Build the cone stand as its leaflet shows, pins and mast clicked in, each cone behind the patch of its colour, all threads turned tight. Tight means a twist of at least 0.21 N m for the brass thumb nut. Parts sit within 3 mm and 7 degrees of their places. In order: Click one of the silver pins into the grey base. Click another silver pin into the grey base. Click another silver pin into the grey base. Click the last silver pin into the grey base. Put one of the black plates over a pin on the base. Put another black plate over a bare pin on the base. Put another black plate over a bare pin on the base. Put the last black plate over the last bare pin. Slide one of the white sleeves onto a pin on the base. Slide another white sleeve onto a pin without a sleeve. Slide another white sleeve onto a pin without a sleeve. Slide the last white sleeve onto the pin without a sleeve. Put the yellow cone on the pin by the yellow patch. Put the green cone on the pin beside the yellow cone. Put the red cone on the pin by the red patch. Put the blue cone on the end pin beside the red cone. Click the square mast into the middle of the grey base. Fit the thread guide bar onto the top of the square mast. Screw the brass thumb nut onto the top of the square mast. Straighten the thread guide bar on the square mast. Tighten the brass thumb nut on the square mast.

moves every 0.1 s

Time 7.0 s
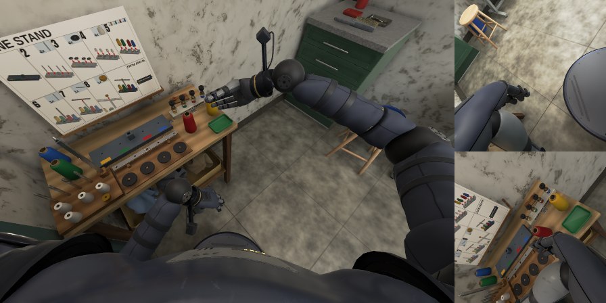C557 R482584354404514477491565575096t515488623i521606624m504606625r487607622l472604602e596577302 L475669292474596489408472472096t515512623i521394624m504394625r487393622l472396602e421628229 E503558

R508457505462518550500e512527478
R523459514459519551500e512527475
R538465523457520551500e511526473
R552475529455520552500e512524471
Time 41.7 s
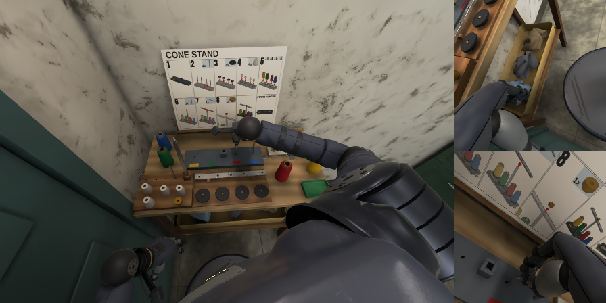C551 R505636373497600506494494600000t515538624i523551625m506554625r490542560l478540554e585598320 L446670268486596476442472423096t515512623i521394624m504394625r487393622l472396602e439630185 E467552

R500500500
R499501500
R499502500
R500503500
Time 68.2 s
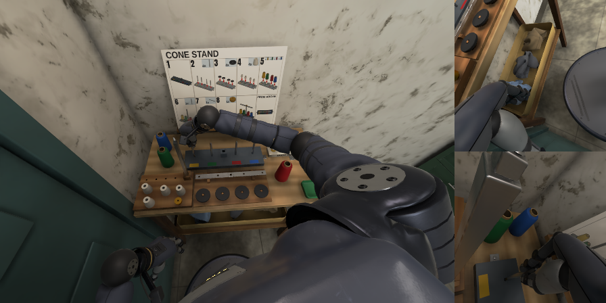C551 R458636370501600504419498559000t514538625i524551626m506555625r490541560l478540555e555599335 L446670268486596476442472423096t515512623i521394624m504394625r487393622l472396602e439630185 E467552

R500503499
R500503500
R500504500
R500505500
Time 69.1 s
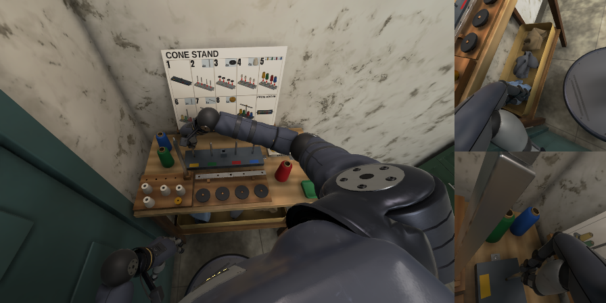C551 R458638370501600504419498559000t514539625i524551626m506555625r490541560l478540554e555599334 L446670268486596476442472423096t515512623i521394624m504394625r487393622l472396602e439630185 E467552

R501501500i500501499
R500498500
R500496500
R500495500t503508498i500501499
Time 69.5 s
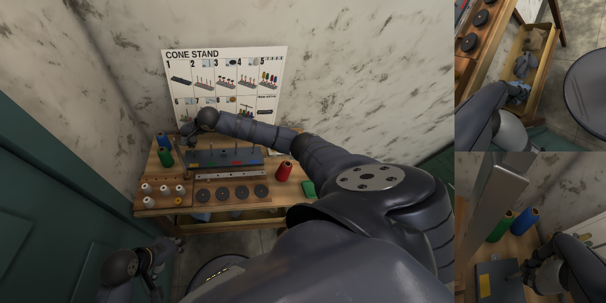C551 R458637370501600504419498559000t515539625i524552626m506555625r490541560l478540554e555599334 L446670268486596476442472423096t515512623i521394624m504394625r487393622l472396602e439630185 E467552

Rt502507498i500501499l501500500
Ri500501499
Ri500501499r500500501
Ri500501499l500500501
hold
R500500501
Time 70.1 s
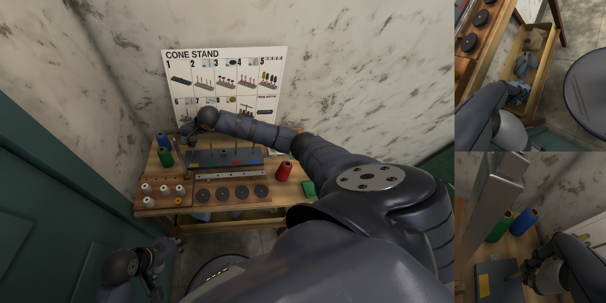C551 R459636370501600504419498559000t515539625i524552626m506555625r490541560l478540555e555599334 L446670268486596476442472423096t515512623i521394624m504394625r487393622l472396602e439630185 E467552

R501501502
R500502501e501497502
R500504500
R500503500
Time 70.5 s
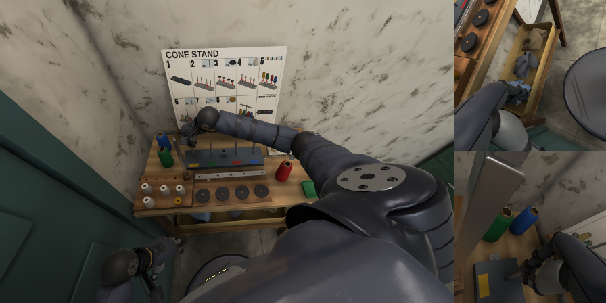C551 R459637370501600504419498559000t515539625i524552626m506555625r490541561l478540555e556598335 L446670268486596476442472423096t515512623i521394624m504394625r487393622l472396602e439630185 E467552

R500503500
R500503500
R500504500
hold
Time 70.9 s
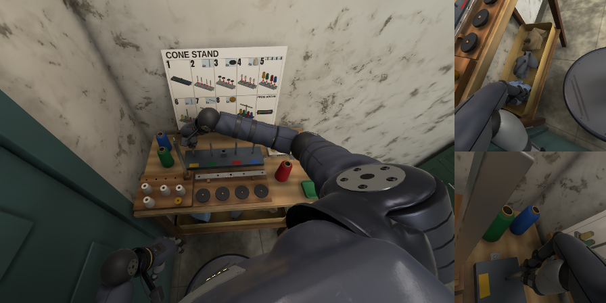C551 R458639371501600504419498559000t515539625i524552626m506555625r490541561l478540555e556599335 L446670268486596476442472423096t515512623i521394624m504394625r487393622l472396602e439630185 E467552

hold
hold
R500504499
R499507499i500501499
R499506499t502508498i500500499r500500499l501500499
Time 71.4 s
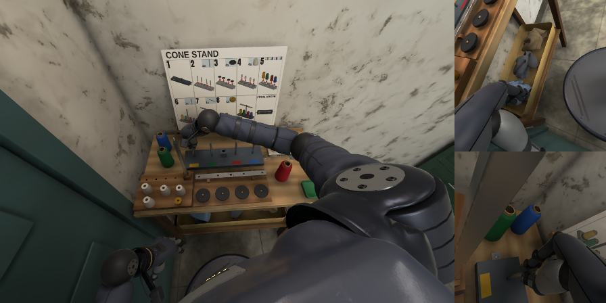C551 R458640370501600504419498559000t515539625i524551626m506555625r490541561l478540555e555599334 L446670268486596476442472423096t515512623i521394624m504394625r487393622l472396602e439630185 E467552

Ri500500499
Ri500500499
Ri500501499
Rt502506498
Rt501502499m500499500
Rt500499500m500501500
Rt500498500i500503501m500503500
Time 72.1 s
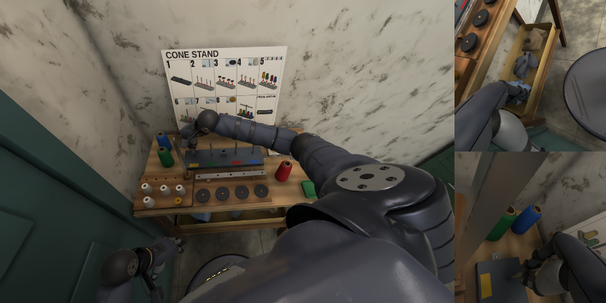C551 R458640370501600504419498559001t514537625i523550626m506555625r490541560l479540554e555599334 L446670268486596476442472423096t515512623i521394624m504394625r487393622l472396602e439630185 E467552

Rt500497500i500505501m500504500
Rt500497500i501507501m500505500
Rt501490499i500516500m500512500r500500502l500500502
Rt501484499i500523499m500519500l500499504
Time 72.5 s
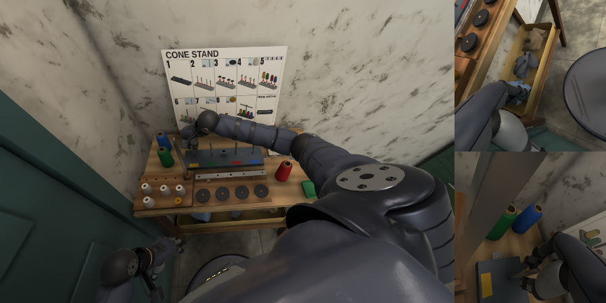C551 R458641370501600504419498559018t515530625i523561627m506565625r490541561l478540555e555599334 L446670268486596476442472423096t515512623i521394624m504394625r487393622l472396602e439630185 E467552

Rt501480499i500524498m500521500l500499504
Rt500486500m500512500r500500502
Rm500504500r500500502l501500502
Rr500500502
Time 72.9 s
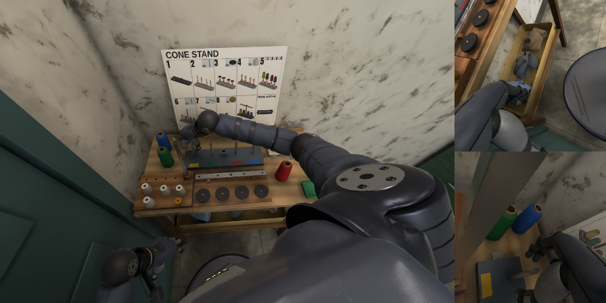C551 R458640370501600504419498559053t515513624i524581625m506581625r490541564l479539559e555599334 L446670268486596476442472423096t515512623i521394624m504394625r487393622l472396602e439630185 E467552

Rr500500502
hold
R500500499
R501501499r500499501
R501502498499500500500
R502505497
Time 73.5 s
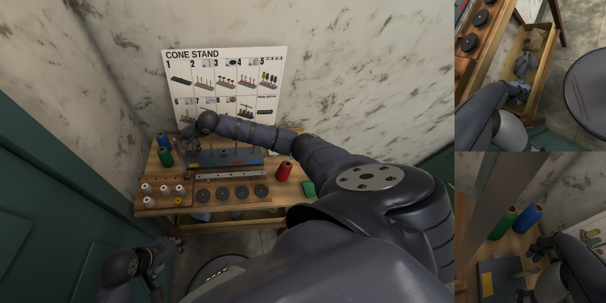C551 R458641370501600504419499559053t515513624i524581625m506580625r490540566l479539559e556600334 L446670268486596476442472423096t515512623i521394624m504394625r487393622l472396602e439630185 E467552

R502508497499500500500
R502511496499500500500
R502513496498500500500
R502514496
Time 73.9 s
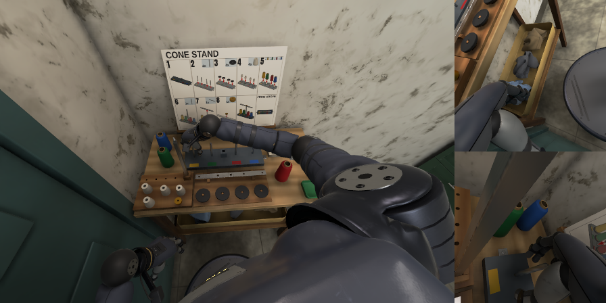C551 R459645368501600502419500559053t515513624i524581625m506580625r490540566l479539559e557601333 L446670268486596476442472423096t515512623i521394624m504394625r487393622l472396602e439630185 E467552

R502514496499500500500
R502514495499500500500
R502514496
R501512498499500501500
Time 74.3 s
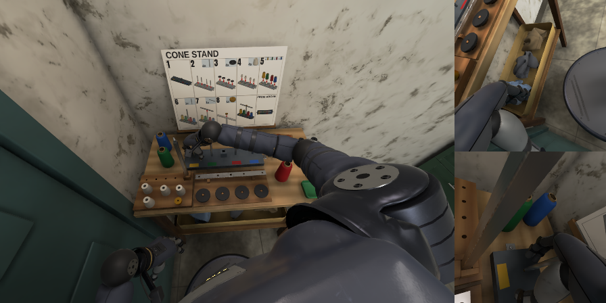C551 R460651366501600500419501559053t515513624i524581625m506580625r490540566l479539559e557603331 L446670268486596476442472423096t515512623i521394624m504394625r487393622l472396602e439630185 E467552

R501512499
R501511500
R502512500500500499500
R502514501
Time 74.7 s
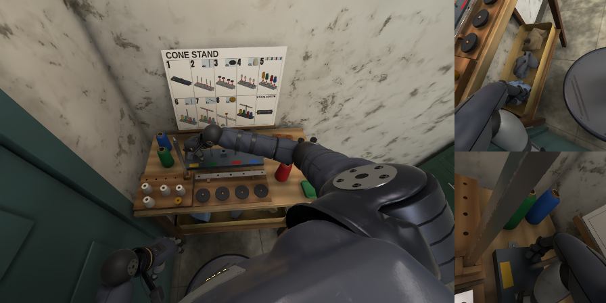C551 R460655367500600500419499559053t515513624i524581625m506580625r490540566l479539559e557604330 L446670268486596476442472423096t515512623i521394624m504394625r487393622l472396602e439630186 E467552

R502512501
R503513500
hold
hold
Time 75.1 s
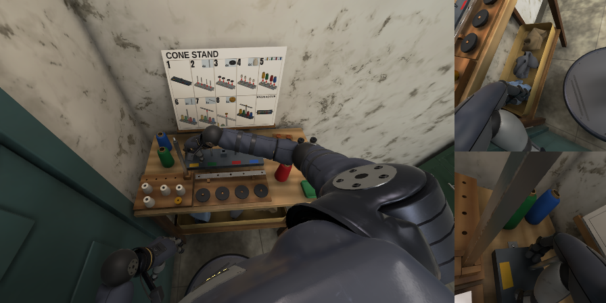C551 R460655368499600502419498558053t515513624i524581625m506580625r490540566l479539559e557605330 L446670268486596476442472423096t515512623i521394624m504394625r487393622l472396602e439630186 E467552

R503501499t500496500i500504500m500504500
R503488499t500493500i500507500m500507500
R501472501
R500459501i500503500
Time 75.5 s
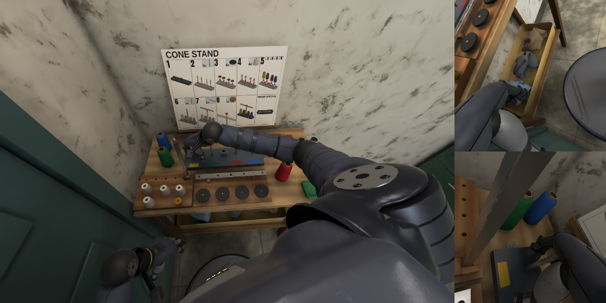C551 R461649366500600500419500559064t515507624i524587625m506586625r490540566l479539559e558603330 L446670268486596476442472423096t515512623i521394624m504394625r487393622l472396602e439630185 E467552

R500455499
R500455500
R502457502
R504461502499501500500e502483511
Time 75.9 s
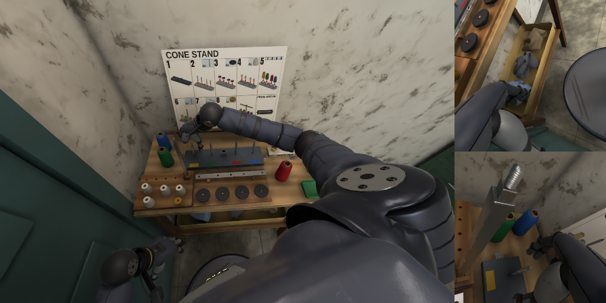C551 R461630367500600500419500559066t515506624i524587625m506587625r490540566l479539559e558597336 L446670268486596476442472423096t515512623i521394624m504394625r487393622l472396602e439630185 E467552

R508474498500504500500
R512490491500507500500
R515509477500511500500
R515520466500514500500
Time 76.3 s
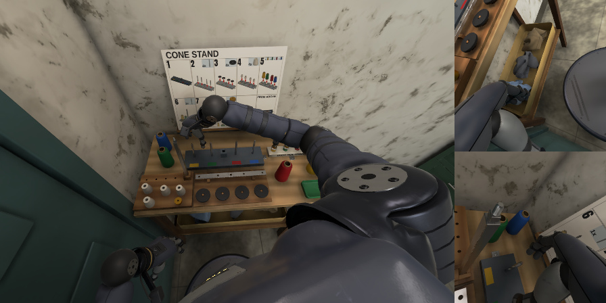C551 R466625363500600500425500567066t515506624i524587625m506587625r490540566l479539559e562595335 L446670268486596476442472423096t515512623i521394624m504394625r487393622l472396602e439630185 E467552

R512525458500514500500
R509525455500512499500
R507525454500509499500
R506524454500507500500
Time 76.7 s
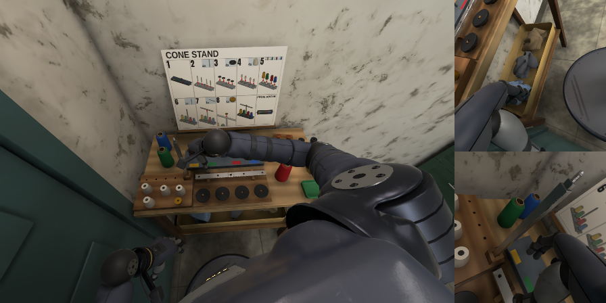C551 R470636344500600500439500579066t515506624i524587625m506587625r490540566l479539559e565604327 L446670268486596476442472423096t515512623i521394624m504394625r487393622l472396602e439630185 E467552

R504525454499505500500
R503526457499504500500e498519481
R502525467e499514484
R501522478e501509488
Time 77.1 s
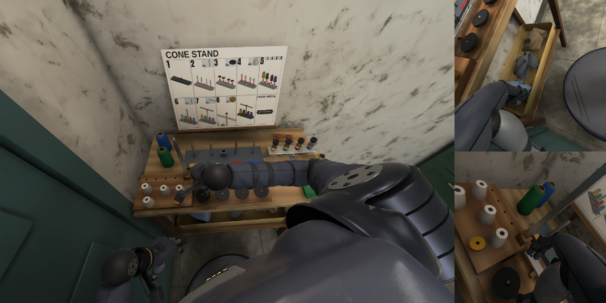C551 R471646326500600500444500583066t515506624i524587625m506587625r490540566l479539559e565612319 L446670268486596476442472423096t515512623i521394624m504394625r487393622l472396602e439630185 E467552

R501514489500500499500
hold
hold
hold
R499504501t500503500i500499500m500499500
